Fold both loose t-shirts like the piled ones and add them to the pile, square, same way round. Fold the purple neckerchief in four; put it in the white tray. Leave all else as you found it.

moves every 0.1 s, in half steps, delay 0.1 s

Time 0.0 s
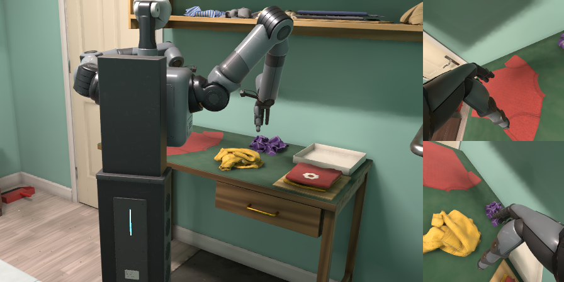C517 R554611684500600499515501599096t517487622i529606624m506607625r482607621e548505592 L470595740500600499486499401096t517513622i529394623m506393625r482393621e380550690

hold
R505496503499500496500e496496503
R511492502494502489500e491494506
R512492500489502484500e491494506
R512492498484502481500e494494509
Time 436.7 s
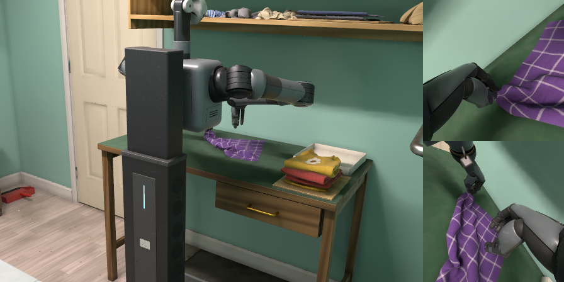C517 R534627747500600500508500600034t517521623i526572625m506572625r485572621e589570651 L501647792500600500445500416000t516452620i524442624m506443624r487448621e408561747

hold
hold
R514504507500498500500 L489500486500494500500
R529510515 L478500472500488500500
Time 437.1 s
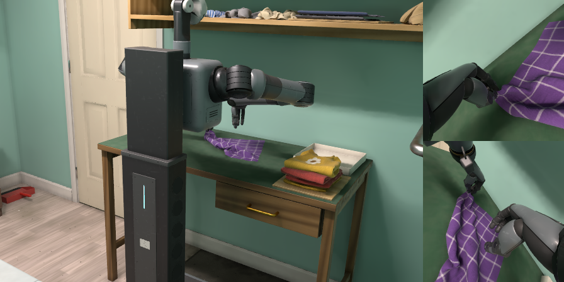C517 R534627747500600500508500600034t517521623i526572625m506572625r485572621e589570651 L502647792500600500445500416000t516452620i524442624m506443624r487448621e409561747

R536512517500498500500 L473500465500484500500
R534512518500496500500 L474500464500484500500
R532512518500496500500 L474500464500484500500
R534514518500496500500 L475500466500484500500
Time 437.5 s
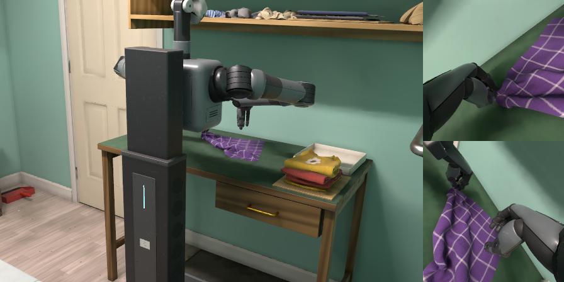C517 R542630751500600500506500600034t517521623i526572625m506572625r485572621e589570650 L496647785500600500455500411000t516452620i524442624m506443624r487448621e404561745

R534512518500496500500 L473502467500484500500
R533512520502496500500 L471502465500484500500
R533512520502496500500 L471502465500484500500
R532512518500496500500 L473500467500486500500e486496493
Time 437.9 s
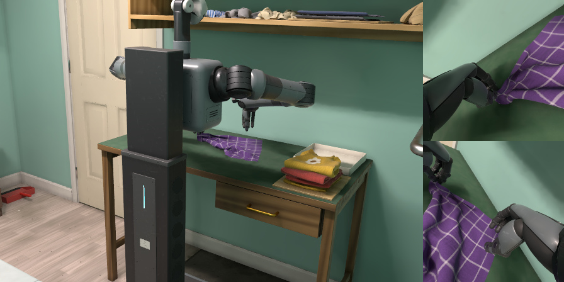C517 R549633755500600500503500600034t517521623i526572625m506572625r485572621e589570650 L490647777500600500467500406000t516452620i524442624m506443624r487448621e399561743

R534512518 L475500466500486500500e489492494
R532512516500498500500 L477500468500486500500
R522508508 L485502478
R509502502
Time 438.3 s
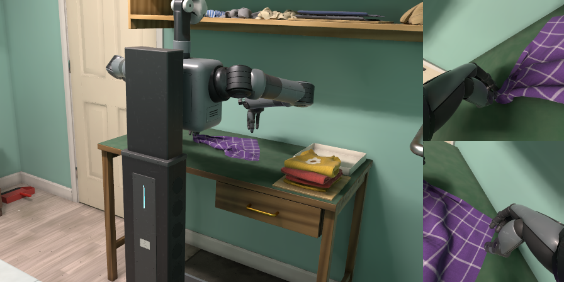C517 R556635759500600500501500600034t517521623i526572625m506572625r485572621e589570651 L485647770500600500476500403000t516452620i524442624m506443624r487448621e396560741

hold
hold
hold
R487502509500496500500 L484500493500496500500
R473504520500490500500 L469500486
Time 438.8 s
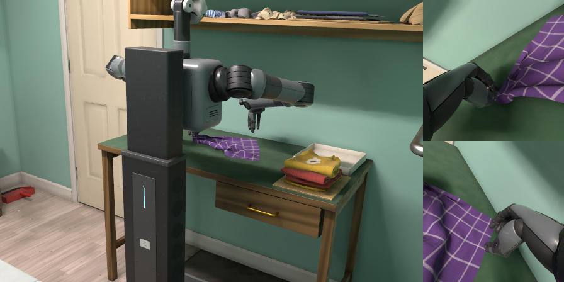C517 R556635759500600500500500600034t517521623i526572625m506572625r485572621e589570651 L484647770500600500477500403000t516452620i524442624m506443624r487448621e396561741

R464504526500488500500 L460500484500494500500
R464504524500490500500e484498530 L460500486
R468504523500490500500 L462500485500496500500
R470502524502490500500 L466500482500496500500
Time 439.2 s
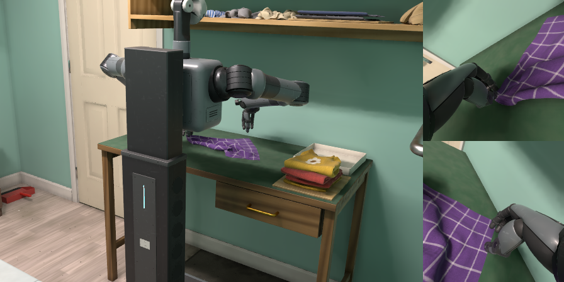C517 R549636764500600499492501600034t517521623i526572625m506572625r485572621e585570657 L476647767500600500480500402000t516452620i524442624m506443624r487448621e390558738

R470504522500490500500 L466500482498494500500
R470504522500490500500 L464500485
R468504523500490500500 L462500485500496502500
R469504520500490500500 L464502485500494502500
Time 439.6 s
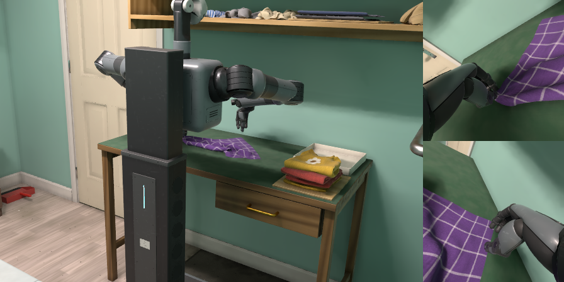C517 R543637769500600500485500599034t517521623i526572625m506572625r485572621e581571663 L469647763500600500483500401000t516452620i524442624m506444624r487448621e385555734

R482502512 L480500490m500508497
R495500505
hold
R500500500 L502500500
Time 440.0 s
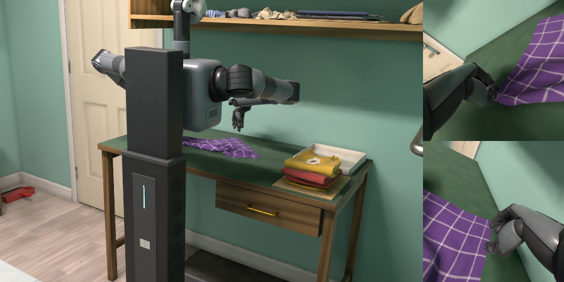C517 R539638772500600499481501598034t517521623i526572625m506572625r485572621e578571666 L465647762500600500486500401000t516452620i524442624m506444624r487448621e383553732

hold
hold
R497508515
R496516529500498500500
R491520536500496500500 L500500500
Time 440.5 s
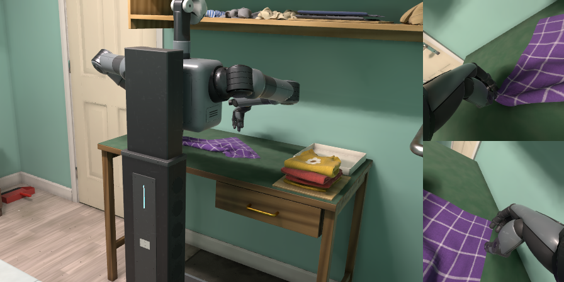C517 R539638773500600500481500598034t517521623i526572625m506572625r485572621e577571667 L465647762499600500486500401000t516452620i524442624m506444624r487448621e383553732

R491520538 L498500500
R491518536502498500500
R493518536502498500500
R493520536500496500500
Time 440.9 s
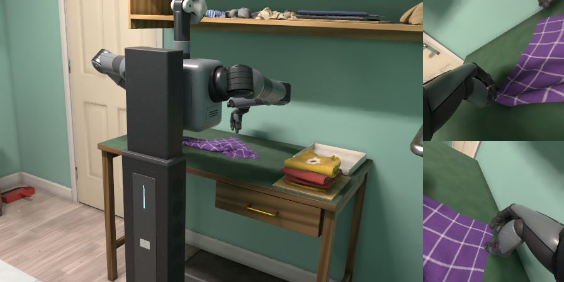C517 R537643781500600500479500598034t517521623i526572625m506572625r485572621e570573674 L465647762499600500486500401000t516452620i524442624m506444624r487448621e383553731

R495520536 L502500500
R495518536
R495516534502498500500
R496510521
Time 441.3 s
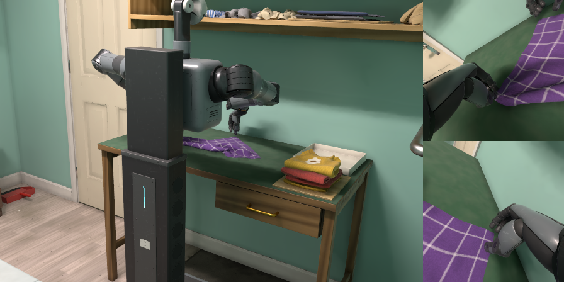C517 R536647789500600499477501597034t517521623i526572625m506572625r485572621e559575680 L465647762499600500486500401000t516452620i524442624m506444624r487448621e383554732

R499504506
hold
hold
R500508498
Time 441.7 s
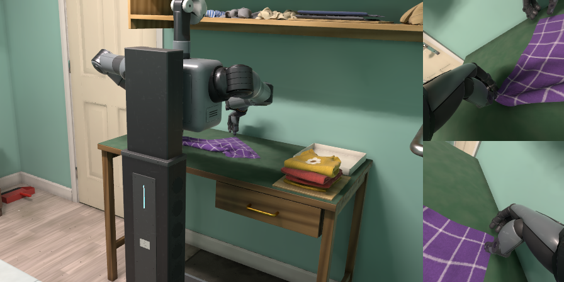C517 R535648791500600500476500597034t517521623i526572625m506572625r485572621e555576682 L465647762499600500486500401000t516452620i524442624m506444624r487448621e383554732

R499514496
R501518496
R501516496
R501510496
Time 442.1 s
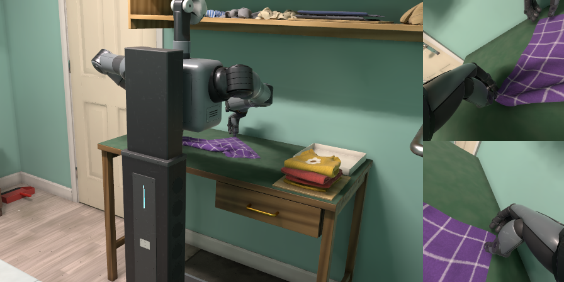C517 R536651791500600500476500597034t517521623i526572625m506572625r485572621e554577682 L465647762499600500486500401000t516452620i524442624m506444624r487448621e383554732

hold
hold
hold
R500504500
R500510500
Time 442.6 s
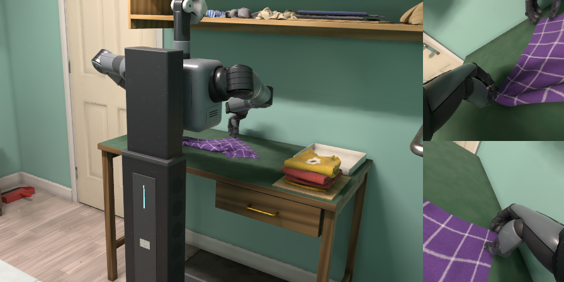C517 R536652790500600500476500597034t517521623i526572625m506572625r485572621e554578682 L465647762499600500486500401000t516452620i524442624m506444624r487448621e383554732

R500512500
R500512500
hold
hold
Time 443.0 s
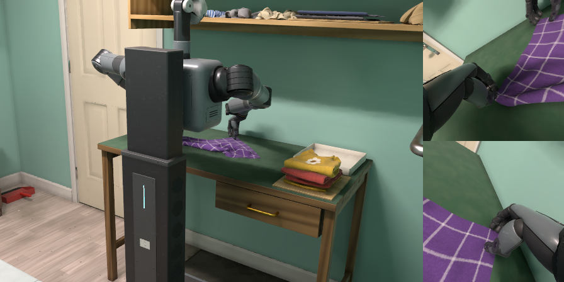C517 R536654790500600500476500597034t517521623i526572625m506572625r485572621e553579682 L465647762499600500486500401000t516452620i524442624m506444624r487448621e383554732

hold
R500504500
R500506500
hold
hold
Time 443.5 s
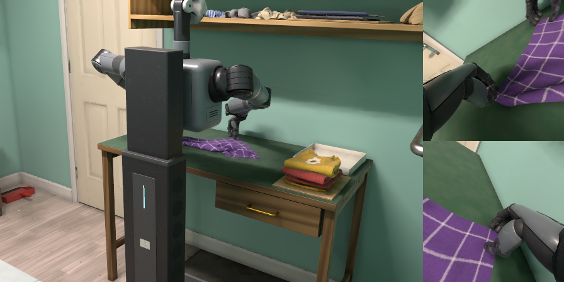C517 R536655790500600500476500597034t517521623i526572625m506572625r485572621e552579682 L465647761499600500486500401000t516452620i524442624m506444624r487448621e383553732

Rt500502500i500498500m500498499r500499500
Rt500507499i500497499r501494500
Rt501514498i499493499m500496499
Rt502520496i499490498m500495499
Rt502521495i499490498m500494499r500497500
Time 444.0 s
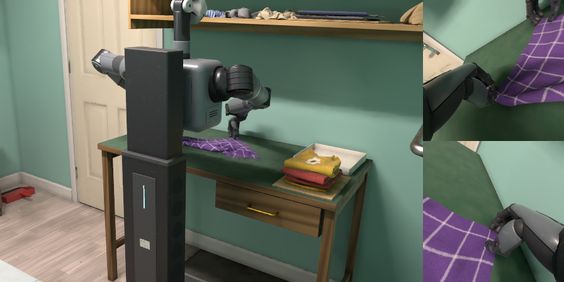C517 R536655790500600500476500597023t517528622i525567624m506569624r486567621e552579682 L465647761499600500486500401000t516452620i524442624m506444624r487448621e383554732

R498504500t501513496i499492498m500494499r500497500 L498500500
Rt498486504i501507502m500503502r500503500
Rt498483505i501508503m500503502r500503500 L502500500
Rr500502500 L502500500
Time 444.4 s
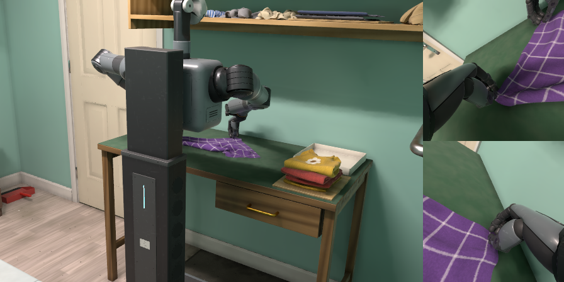C517 R535655790500600500476500597011t517536621i525563623m506565623r486566621e552580682 L465647761499600500486500401000t516452620i524442624m506444624r487448621e383553731

R502504500t500492502i500503501m500502502
Rt500496501i500500501m500500501r500498500
Rt500496501m500499501
Rt500499501i500497500m500498500r500498500
Rt500505499i500495498m500498499r501493500
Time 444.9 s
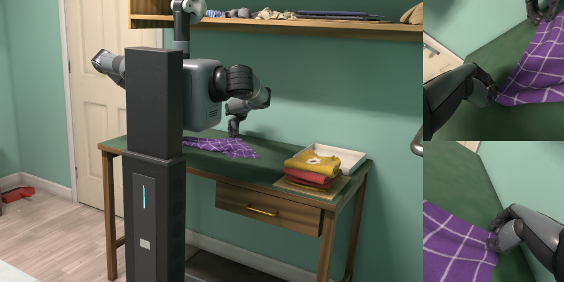C517 R535654791500600501476500597019t517529623i525566625m506565625r486566621e552579682 L465647761500600500486500401000t516452620i524442624m506444624r487448621e383554732

Rt501512497i499492497m500496498
Rt502519494i499490497m500495498
Rt502521492i499490497m500494498r500498500
Rt502519491i499489496m500494498r500499500
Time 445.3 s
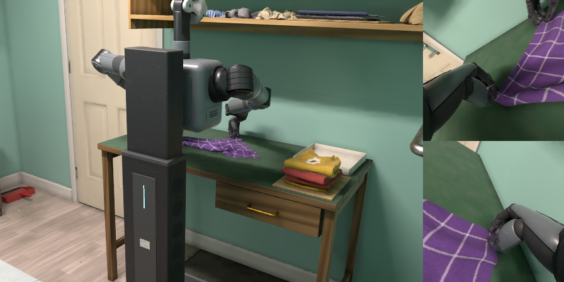C517 R536655790500600500476500597004t518539621i525558623m506561623r486559621e552580682 L465647761499600500486500401000t516452620i524442624m506444624r487448621e383554732

Rt502516493i499489496m500495499r500498500
R498504500i499488495
Rt503513494i499487495m500497499r500498500
Rt504514494i499486495m500496499r500497500
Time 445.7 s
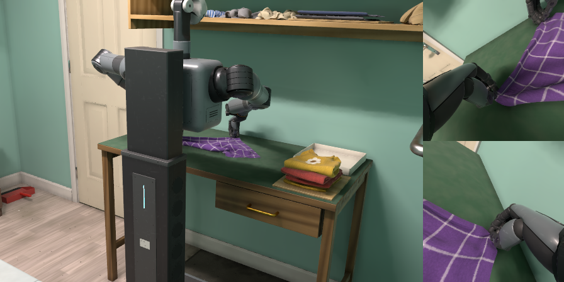C517 R536655790500600500476500597000t516548618i524557623m506556622r486558621e552579682 L465647761499600500486500401000t516452620i524442624m506444624r487448621e383554732

R498504498
Rm500496499r500498500 L498500500
Rt504515493i499486495m500495499r500498500
Rm500494498r500498500
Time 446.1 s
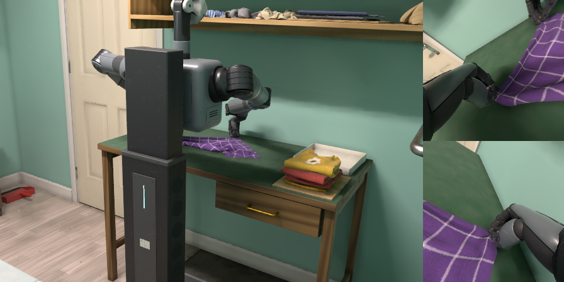C517 R536654790500600501477499597000t516548619i524556623m506555622r487555621e552579682 L465647761499600500486500401000t516452620i524442624m506444624r487448621e383553732

Rt504516492i499485494r500498500
Rt504517492r500498500
Rm500494498
Ri499486494
Ri499485494r500499500
Rt505516492m500494497
Ri499485493r500499500
R500506498i499484493 L502500502
R499498496m500493497r500499500
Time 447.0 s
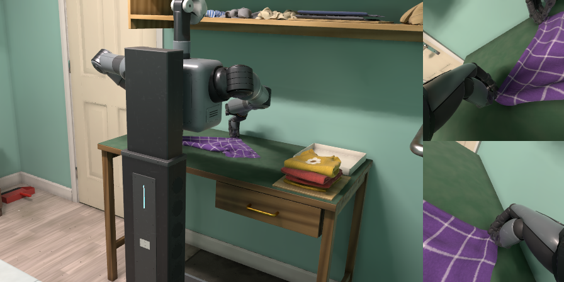C517 R536654790500600501476499597000t515550619i524554624m506554623r487551621e552579682 L465647761499600500486500401000t516452620i524442624m506444624r487448621e383553731

R499492494t505517491e516488499
R499486494 L500500500
R499478494
R499478494
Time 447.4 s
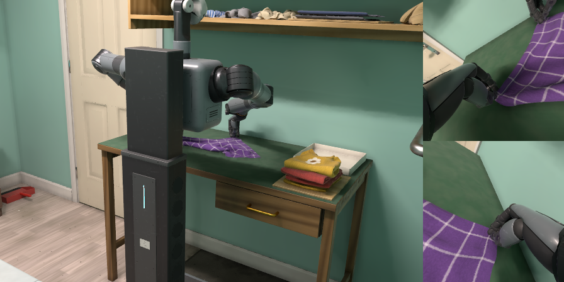C517 R535653790500600500476500597000t515550619i524553624m506554624r487550621e555578682 L465647762499600500486500401000t516452620i524442624m506444624r487448621e383554732

R499480496
R499482496
R499482496r500501500
R497480495
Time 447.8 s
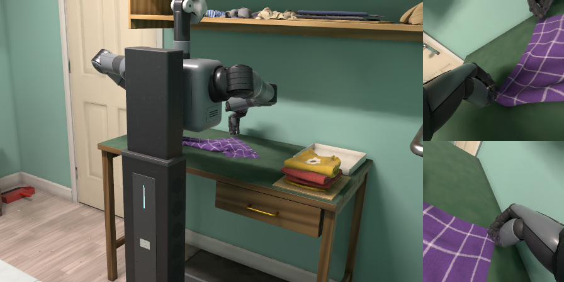C517 R535649789500600500476500597000t515550619i524553624m506554624r487550621e559576680 L465647762499600500486500401000t516452620i524442624m506444624r487448621e383553732

R499482494t504514493i499486494m500494497
R499488496t503507497i499491497m500496499r500501500
Rt502499500i500496499m500499500
R500500500t501492502i500501500m500501501
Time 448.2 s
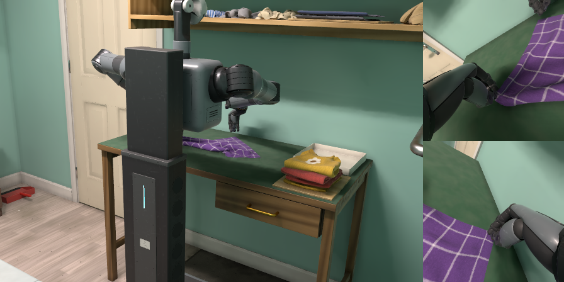C517 R535645788500600500476500597000t515550619i524554624m506554624r487551621e561574679 L465647762499600500486500401000t516452620i524442624m506444624r487448621e383553732

Rt500492502i500501500
Rt500493502m500501501
hold
R500502500500498500500t500497501i500501500m500502500r500502500
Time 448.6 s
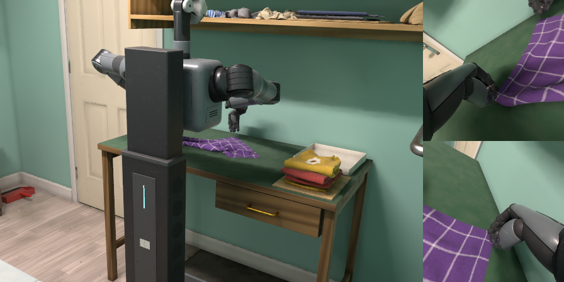C517 R535645788500600500476500597000t516542621i524555625m506555625r487552621e561574679 L465647762499600500486500401000t516452620i524442624m506444624r487448621e383553732

R500504500t500490501i501509501m500509500r499508500
R502504502500496500500t500481502i502516501m500512500r498519500
R502506502500494500500t501481501i502516500m500515500
R500506500i501511500m500512500r499510500
